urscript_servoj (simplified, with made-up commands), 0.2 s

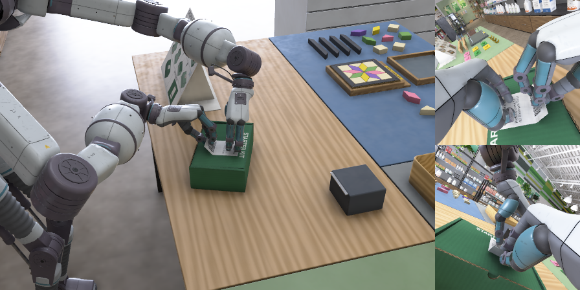R joints 70 38 -89 120 -18 -93 97, 666 -67 112, 58 -9 -81, 79 -18 58, 0, tips 21 44 154, 29 61 154, 6 66 153. L joints 84 22 -78 72 105 -61 -48, 735 -82 102, -14 -8 -99, -3 100 -8, 13, tips 22 -44 151, 30 -75 153, 6 -79 153. Torso joints 523. Base. Camera 713 -1280 941, -1 82 -58, 100 -1 -4
right: servoj([1.2284, 0.6652, -1.5608, 2.0933, -0.3168, -1.6147, 1.7006])
right: rq_move(255)
right: set_thumb([0.021, 0.044, 0.154])
right: set_index([0.029, 0.061, 0.154])
right: set_middle([0.006, 0.066, 0.153])
left: servoj([1.4708, 0.3841, -1.3592, 1.2552, 1.8265, -1.0724, -0.8290])
left: rq_move(227)
left: set_thumb([0.022, -0.044, 0.151])
left: set_index([0.030, -0.075, 0.153])
left: set_middle([0.006, -0.079, 0.153])
set_torso([0.523])
set_base([0.000, 0.000, 0.0000])

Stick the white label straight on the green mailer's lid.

right: servoj([1.2318, 0.6650, -1.5581, 2.0997, -0.3140, -1.6194, 1.6951])
right: set_thumb([0.022, 0.045, 0.153])
right: set_index([0.029, 0.066, 0.155])
right: set_middle([0.006, 0.068, 0.153])
left: servoj([1.4677, 0.3825, -1.3620, 1.2466, 1.8268, -1.0763, -0.8299])
left: rq_move(224)
left: set_thumb([0.022, -0.042, 0.152])
left: set_index([0.030, -0.076, 0.154])
left: set_middle([0.006, -0.079, 0.154])
set_base([0.000, 0.000, 0.0002])
